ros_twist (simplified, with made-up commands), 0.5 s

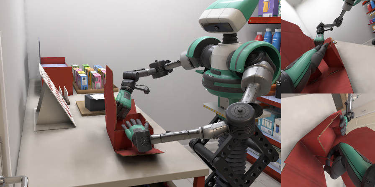R 506 -129 935, 46 -13 -88, 7 99 -10, 0, tips 18 37 106, 19 51 107, 7 45 63, -10 43 56, -22 41 51. L 467 88 896, -17 -59 -79, 0 80 -60, 29, tips 58 -104 73, 27 -143 97, 4 -153 102, -18 -145 97, -40 -124 84. Base. Camera 840 1270 1379, -29 -93 -22, -95 30 1

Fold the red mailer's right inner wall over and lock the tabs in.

right_twist: {linear: {x: -0.001, y: 0.000, z: 0.001}, angular: {x: 0.00, y: 0.00, z: 0.00}}
right_gripper: {position: 0.000}
right_thumb: {thumb_x: 0.002, thumb_y: -0.034, thumb_z: 0.018}
right_index: {index_x: -0.004, index_y: 0.034, index_z: 0.021}
right_middle: {middle_x: 0.000, middle_y: 0.000, middle_z: 0.000}
right_ring: {ring_x: 0.000, ring_y: 0.000, ring_z: 0.000}
right_little: {little_x: 0.000, little_y: 0.000, little_z: 0.000}
left_twist: {linear: {x: 0.000, y: 0.000, z: 0.000}, angular: {x: 0.00, y: 0.00, z: 0.00}}
left_gripper: {position: 0.031}
left_thumb: {thumb_x: -0.003, thumb_y: 0.001, thumb_z: 0.001}
left_index: {index_x: 0.000, index_y: 0.000, index_z: 0.000}
left_middle: {middle_x: 0.000, middle_y: 0.000, middle_z: 0.000}
left_ring: {ring_x: 0.000, ring_y: 0.000, ring_z: 0.000}
left_little: {little_x: -0.002, little_y: 0.004, little_z: 0.003}
cmd_vel: {linear: {x: 0.000, y: 0.000}, angular: {z: 0.000}}
